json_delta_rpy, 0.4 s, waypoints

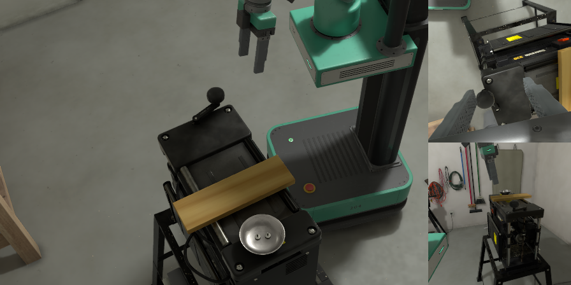R 405 297 1202, 19 17 -97, -22 97 12, 74. Camera 621 1316 2204, -5 -62 -79, -97 21 -10

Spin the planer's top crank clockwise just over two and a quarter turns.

{"arm": {"position": {"x": 86.7, "y": -21.4, "z": -95.1}, "rotation": {"roll": -1.0, "pitch": -22.0, "yaw": 16.7}}}
